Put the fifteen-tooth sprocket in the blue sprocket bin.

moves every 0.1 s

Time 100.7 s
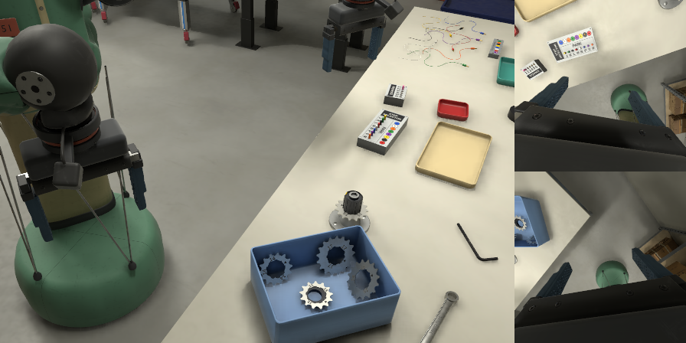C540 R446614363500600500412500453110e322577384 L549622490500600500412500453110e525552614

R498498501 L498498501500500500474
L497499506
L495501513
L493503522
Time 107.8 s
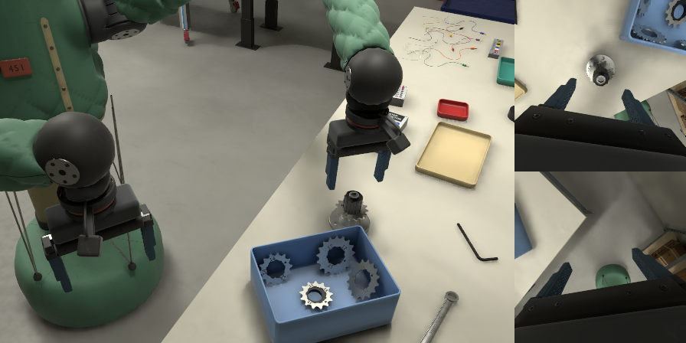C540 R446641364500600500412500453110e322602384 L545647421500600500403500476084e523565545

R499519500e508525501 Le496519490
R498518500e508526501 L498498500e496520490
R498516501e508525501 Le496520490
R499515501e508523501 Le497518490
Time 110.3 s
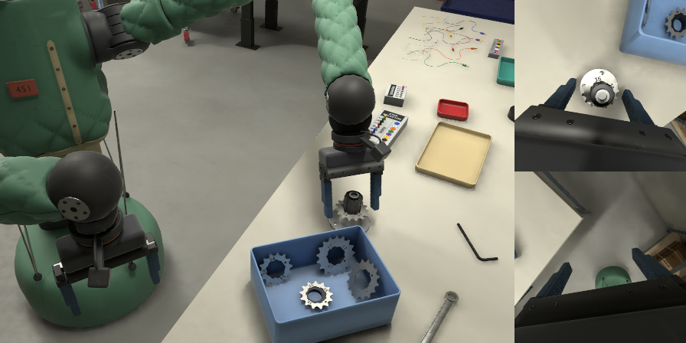C540 R446654363500600500412500453110e322617384 L545664419508594467403500477084e528584561

L499498500500500500466
L499498501
R499498501
hold
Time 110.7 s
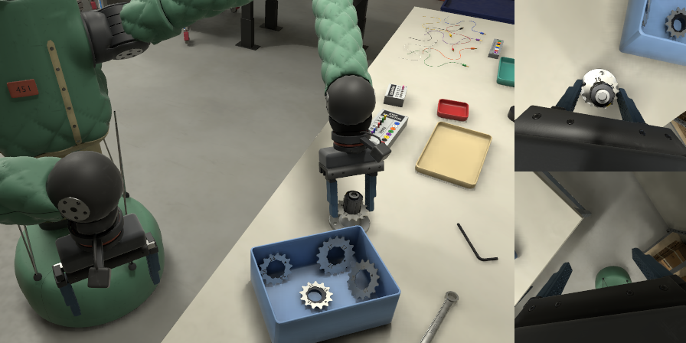C540 R446654363500600500412500453110e322617384 L545664419508594467403500477063e528584561

hold
hold
L499492501
L499485501
L498476501
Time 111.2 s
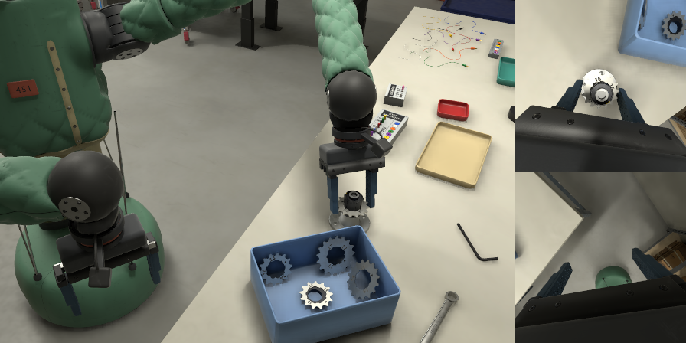C540 R446654363500600500412500453110e322617384 L545661419508594467403500477063e528584562

L498472501
L498467500
L497466498
L493466489
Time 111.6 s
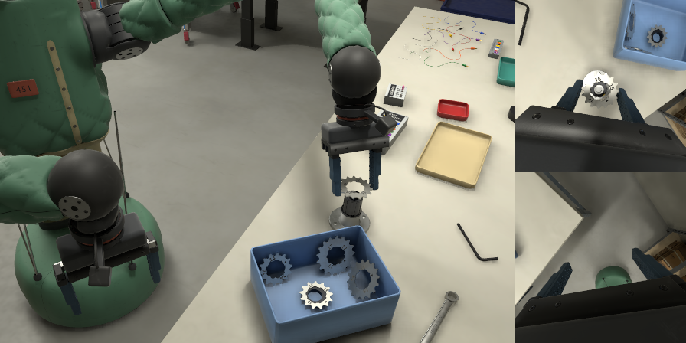C540 R446653364500600500412500453110e322617384 L545649418508594466403500476063e526580563

L488468477
L482477463
L477490455
L476498451
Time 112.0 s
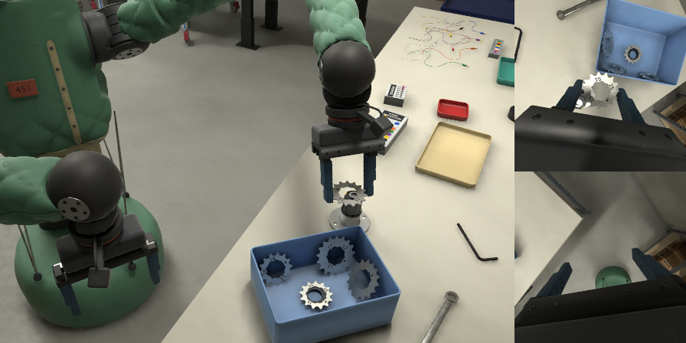C540 R446654363500600500412500453110e322617384 L538642402508594467403500477063e521574549

L475499450
L475500451
R498498501 L476501453
L479504459
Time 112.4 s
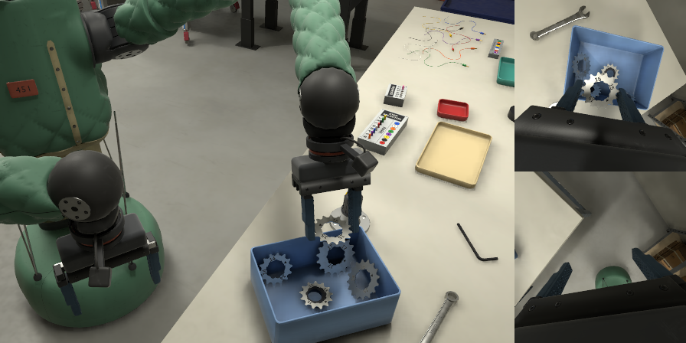C540 R446654363500600500412500453110e322617384 L528643382508594467403500476063e514573529

L484506468e491519459
L489507479e498524469
L493506488e502523477
L496501495e502516484
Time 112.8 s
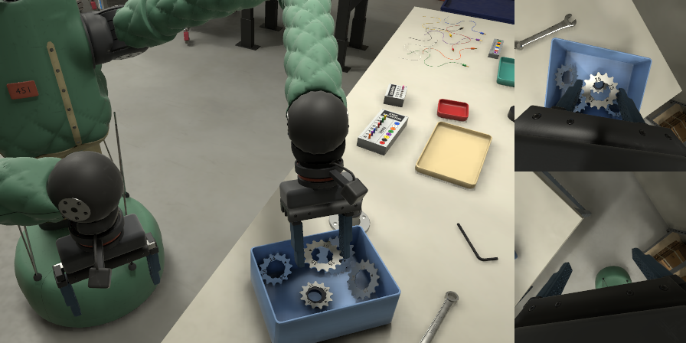C540 R446654363500600500412500453110e322617384 L524646374508594467403500477063e513578520

hold
hold
hold
hold
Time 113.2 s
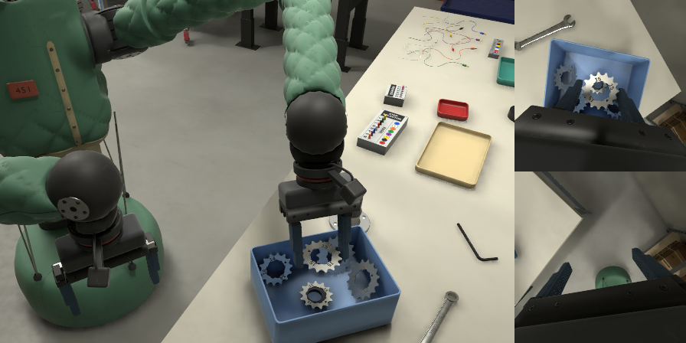C540 R446654363500600500412500453110e322617384 L524646374508594467403500477063e513579519

L499499501
L498499500
L498499500
hold
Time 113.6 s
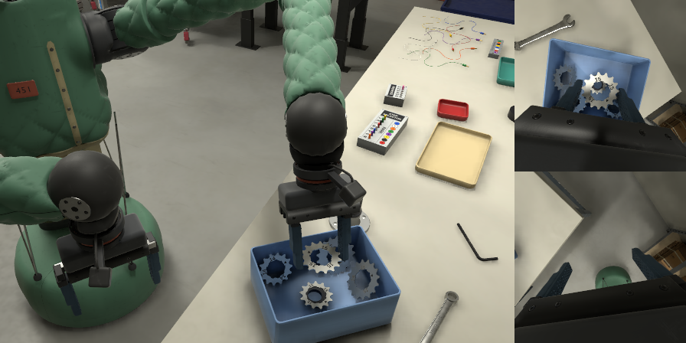C540 R446654364500600500412500453110e322617384 L524646373508594467403500477063e513579519

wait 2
L499507501
L499518501
L499529501
L500534500
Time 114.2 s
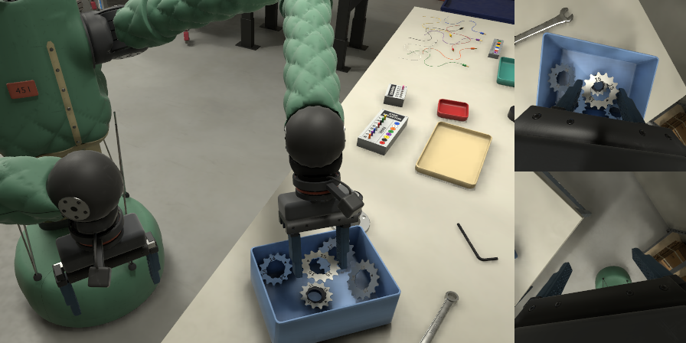C540 R446654363500600500412500453110e322617384 L524654374508594467403500477063e514581518

L500536500
L499533501
L498523501
L498516501
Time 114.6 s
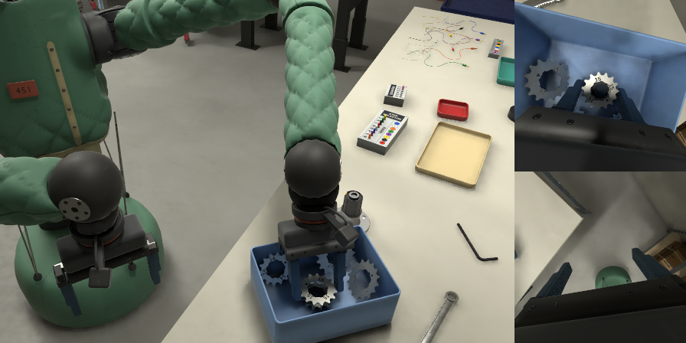C540 R446654363500600500412500453110e322617384 L524667374508594467403500477063e516586517

L498508500
L499503500
L499500501
hold
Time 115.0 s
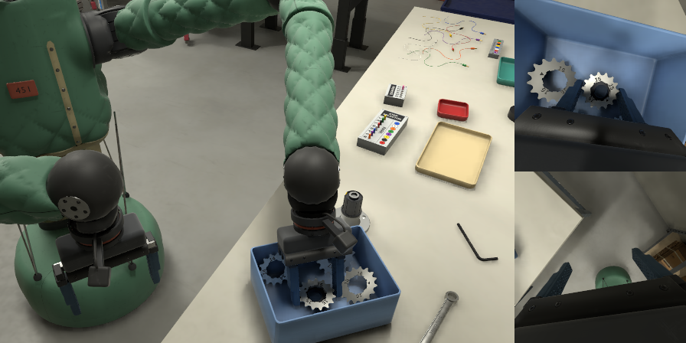C540 R446653364500600500412500453110e322617384 L524670373508594466403500477063e516587516

hold
hold
L499499501501499500510
L499499501501499500507
hold
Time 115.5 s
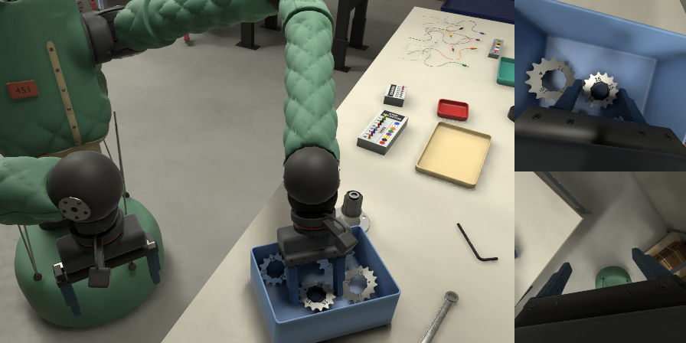C540 R446654363500600500412500453110e322617384 L524670374508594467403500476069e516587516

hold
L499499500500500500509
hold
hold
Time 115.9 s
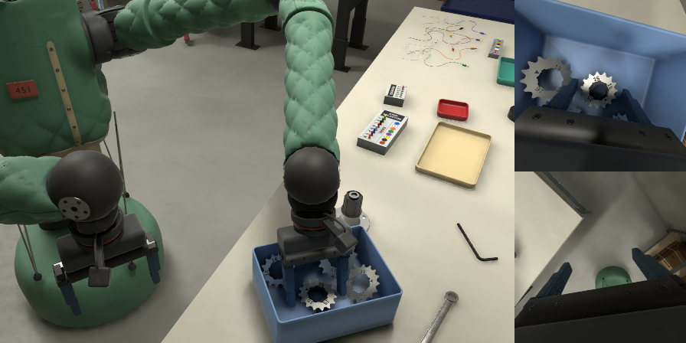C540 R446654364500600500412500453110e322617384 L524670373508594467403500476078e516587516

hold
L499499501500500500510
hold
L499499501500500500510
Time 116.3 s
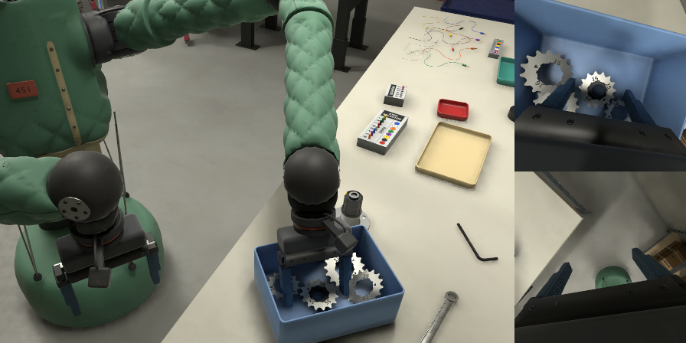C540 R446654363500600500412500453110e322617384 L524670373508594467403500476097e516587516

hold
L499499501500500500509
hold
L499499501500500500488
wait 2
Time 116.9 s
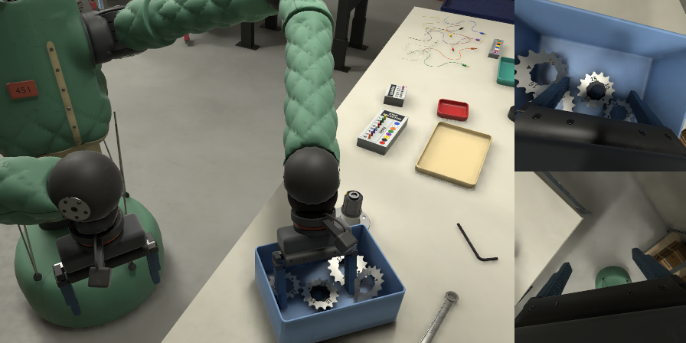C540 R446654363500600500412500453110e322617384 L524670373508594467403500476106e516587516

hold
hold
hold
hold
hold
